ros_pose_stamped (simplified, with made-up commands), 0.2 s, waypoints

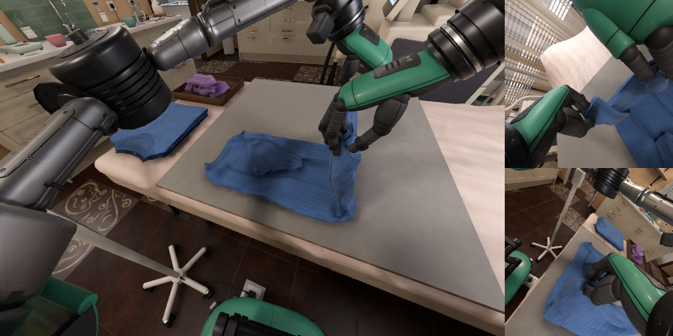R 429 -63 988, -2 -1 -100, 14 99 -1, 4, tips 16 41 123, 21 58 125, 4 61 124, -12 56 122, -27 57 109. L 602 -91 990, 24 -3 -97, 14 99 0, 2, tips 15 -41 122, 20 -58 124, 4 -59 125, -12 -55 122, -28 -56 109. Base. Head 15 35. Camera 191 22 1187, 62 21 -75, 25 -97 -6
right_pose: {position: {x: 0.4287, y: -0.0634, z: 0.9884}, orientation: {x: -0.071, y: -0.997, z: 0.004, w: 0.007}}
right_gripper: {position: 0.0037}
right_thumb: {thumb_x: 0.0161, thumb_y: 0.0407, thumb_z: 0.1226}
right_index: {index_x: 0.0207, index_y: 0.0582, index_z: 0.1250}
right_middle: {middle_x: 0.0042, middle_y: 0.0606, middle_z: 0.1242}
right_ring: {ring_x: -0.0123, ring_y: 0.0562, ring_z: 0.1215}
right_little: {little_x: -0.0273, little_y: 0.0568, little_z: 0.1092}
left_pose: {position: {x: 0.6019, y: -0.0913, z: 0.9899}, orientation: {x: 0.072, y: 0.990, z: -0.007, w: 0.120}}
left_gripper: {position: 0.0024}
left_thumb: {thumb_x: 0.0154, thumb_y: -0.0408, thumb_z: 0.1224}
left_index: {index_x: 0.0204, index_y: -0.0577, index_z: 0.1242}
left_middle: {middle_x: 0.0037, middle_y: -0.0589, middle_z: 0.1245}
left_ring: {ring_x: -0.0123, ring_y: -0.0546, ring_z: 0.1220}
left_little: {little_x: -0.0279, little_y: -0.0563, little_z: 0.1093}
base: {forward: 0.0000, left: 0.0000, turn_left: 0.000}
head: {pan: 0.263, tilt: 0.611}

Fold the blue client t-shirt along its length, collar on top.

right_pose: {position: {x: 0.4324, y: -0.0367, z: 0.9890}, orientation: {x: -0.071, y: -0.997, z: 0.004, w: 0.007}}
right_gripper: {position: 0.0000}
right_thumb: {thumb_x: 0.0162, thumb_y: 0.0487, thumb_z: 0.1195}
right_index: {index_x: 0.0204, index_y: 0.0510, index_z: 0.1223}
right_middle: {middle_x: 0.0046, middle_y: 0.0599, middle_z: 0.1242}
right_ring: {ring_x: -0.0122, ring_y: 0.0554, ring_z: 0.1212}
right_little: {little_x: -0.0272, little_y: 0.0567, little_z: 0.1092}
left_pose: {position: {x: 0.6056, y: -0.0647, z: 0.9905}, orientation: {x: 0.072, y: 0.990, z: -0.007, w: 0.120}}
left_gripper: {position: 0.0000}
left_thumb: {thumb_x: 0.0167, thumb_y: -0.0489, thumb_z: 0.1194}
left_index: {index_x: 0.0209, index_y: -0.0531, index_z: 0.1230}
left_middle: {middle_x: 0.0039, middle_y: -0.0569, middle_z: 0.1236}
left_ring: {ring_x: -0.0123, ring_y: -0.0543, ring_z: 0.1219}
left_little: {little_x: -0.0278, little_y: -0.0569, little_z: 0.1093}
base: {forward: 0.0000, left: 0.0002, turn_left: 0.000}
